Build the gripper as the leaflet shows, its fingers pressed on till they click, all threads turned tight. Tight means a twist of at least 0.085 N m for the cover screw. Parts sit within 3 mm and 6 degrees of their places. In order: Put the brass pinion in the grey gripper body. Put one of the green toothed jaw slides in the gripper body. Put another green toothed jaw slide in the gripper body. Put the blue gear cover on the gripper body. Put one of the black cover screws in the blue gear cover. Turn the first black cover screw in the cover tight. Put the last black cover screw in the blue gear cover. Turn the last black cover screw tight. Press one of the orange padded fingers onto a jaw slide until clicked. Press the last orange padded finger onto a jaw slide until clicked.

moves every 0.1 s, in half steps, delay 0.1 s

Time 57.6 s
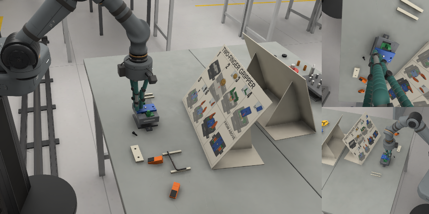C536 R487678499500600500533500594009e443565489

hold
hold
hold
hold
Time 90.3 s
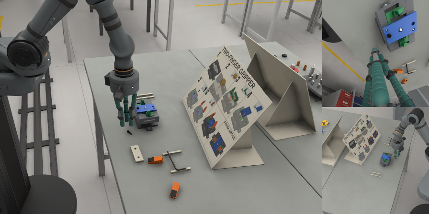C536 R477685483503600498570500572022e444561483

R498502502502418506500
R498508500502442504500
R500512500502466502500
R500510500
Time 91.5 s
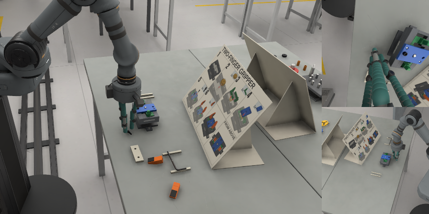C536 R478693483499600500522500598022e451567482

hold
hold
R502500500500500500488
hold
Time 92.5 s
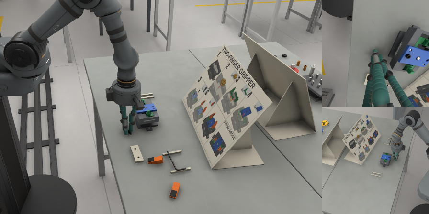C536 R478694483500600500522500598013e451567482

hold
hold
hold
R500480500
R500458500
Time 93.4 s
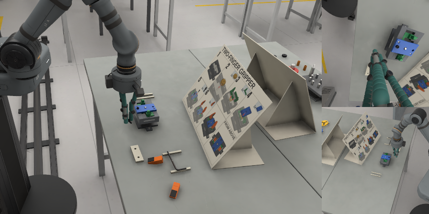C536 R478677483501600499529501596012e437559480

R516452501492570495500
R522482500489588493500
R522498498487598489500
R522500498487598485500
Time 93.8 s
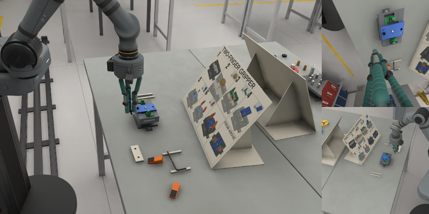C536 R482670483503599490578504562012e436556484

R522500500488598479500
R522500500490598477500
R520500500492596475500
R522498500494596472500
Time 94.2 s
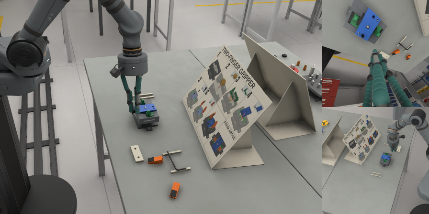C536 R486670483507597478599491494012e439557490

R522498500493596468500e510512521
R522500500493596466500e510516519
R522500500495594462500
R522498500497592460500
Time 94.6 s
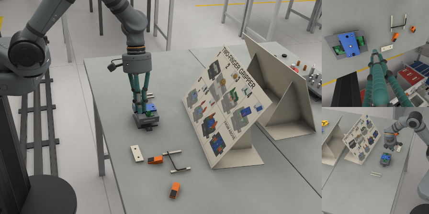C536 R491670483511593466567468433012e442560495

R522498500499592458500
R520500500498590454500
R520498500498588452500
R522498500500586450500
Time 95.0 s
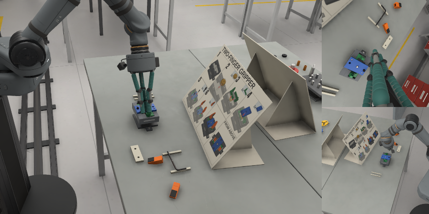C536 R496670483515588455499455411012e445564499

R520500500502584448500
R520502498502578448500
R516518499501560460500
R510538501502538474500
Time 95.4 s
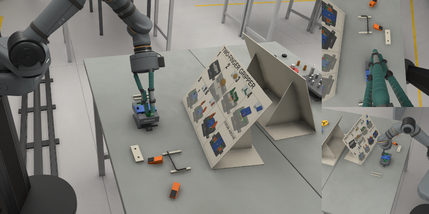C536 R500671482517583447438467429012e448569504

R504544504501518486500
R500538504
R497524508504500500500
R495510512510498503500
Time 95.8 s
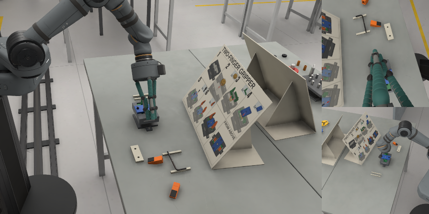C536 R500679483518582446431472434012e451575506

R495502510523500508500
R494500506535500513500
R496498504541500515500
R498498504541500513500
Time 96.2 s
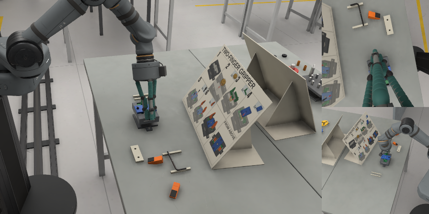C536 R499679485511593465432481429013e450570497

R500496504541500513500
R500496504541500513500
R498492504535500511500
R498488504529500510500
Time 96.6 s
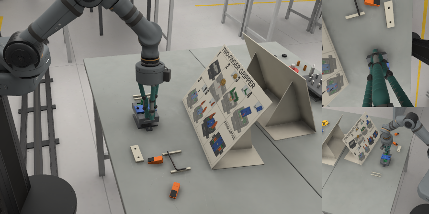C536 R499678486502600492433496426013e450568486

R498480502516500505500
R502476502
R509474515
R517478531
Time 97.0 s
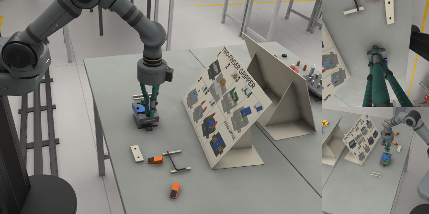C536 R500673487501600500433501426012e450567484

R516492549
R511506559500498502500
R504510554
R499508538
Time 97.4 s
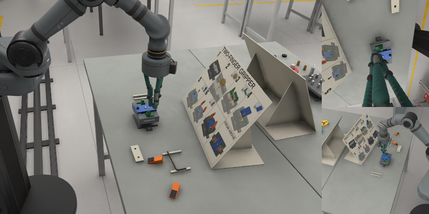C536 R502673498499600500434499425012e453568491

R497504518
Re498506498
hold
R500500500
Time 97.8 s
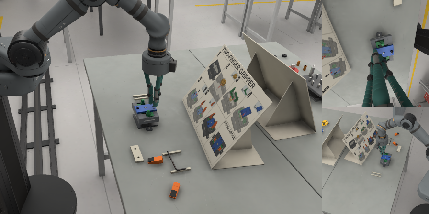C536 R502674501499600500434500425012e452569491

hold
R498500506498500498500
R499500508496500498500
R499502508496500498500
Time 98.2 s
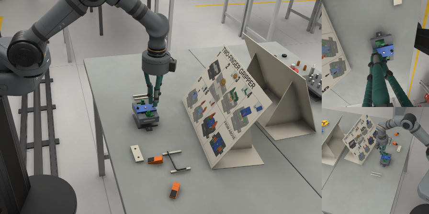C536 R502674502500600498434499425012e452569492

R498506504
R500508502
R500510500
R500512500
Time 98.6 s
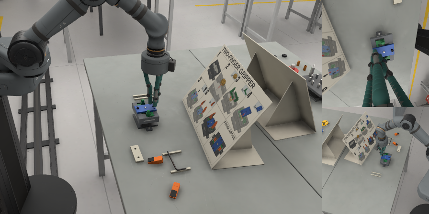C536 R502676502501600498434499425012e452569493

R500512500
R500498500
R500492500
hold
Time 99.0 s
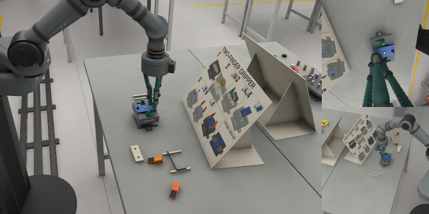C536 R502676502501600498434499425012e452569493

hold
hold
hold
R500490500
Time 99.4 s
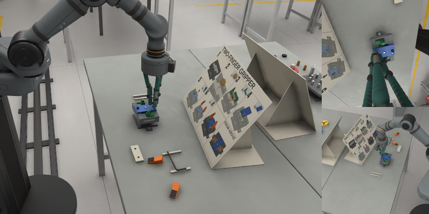C536 R502676502501600498434499425012e452569493

R500480500
R500484500
hold
hold
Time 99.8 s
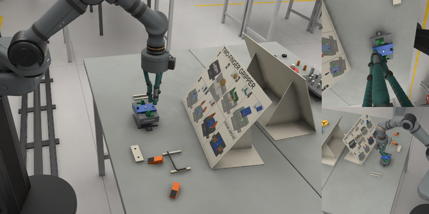C536 R502673502501600498434499425012e452568493

hold
hold
R500502500
R500506502504500498500
R500508502506500496500
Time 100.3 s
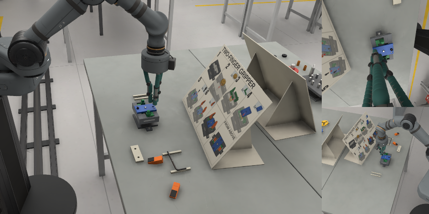C536 R502674503502600499434501425012e452568493

R500508500
R500508500
R500510502
R500510500
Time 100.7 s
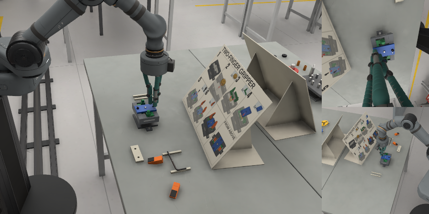C536 R502676503503600500434502425012e451569492

R500500500
hold
hold
hold
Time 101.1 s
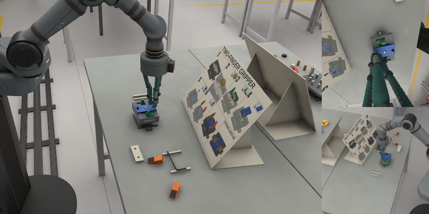C536 R502676503503600500434502425012e451569492

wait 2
R500498500
R500490500
R500484500
R500488500
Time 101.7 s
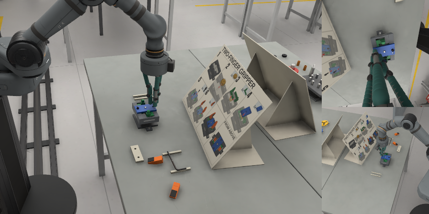C536 R502674503503600500434502425012e451568492

hold
hold
hold
R500504498498500502500
R500508498
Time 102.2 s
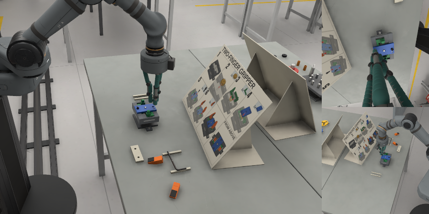C536 R502673503503600500434502425012e451568492

R500510500
R500510500
R500510500
R500510500
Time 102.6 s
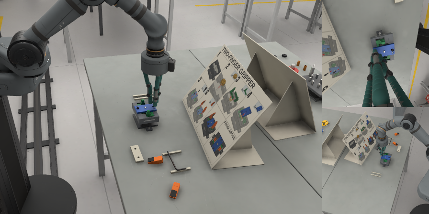C536 R502675503502600499434501425012e452569493

R500500500
hold
hold
hold
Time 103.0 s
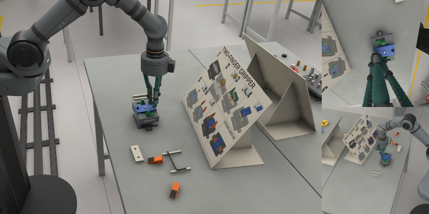C536 R502676503502600499434501425012e452569493

hold
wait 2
R500492500
R500484500
hold
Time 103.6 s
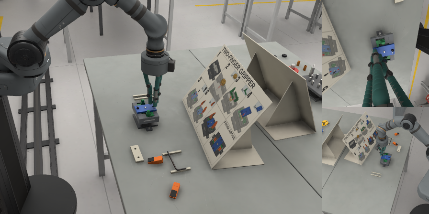C536 R502673503502600499434501425012e451568492

hold
R500500500500500502500
R500500500
hold
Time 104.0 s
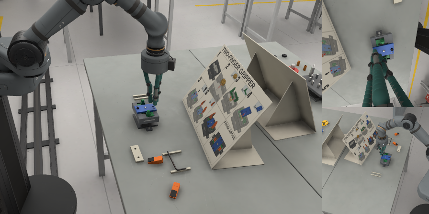C536 R502673502501600500434500425012e452568492

hold
R500504498
R500508498498500502500
R500512498
R500512500
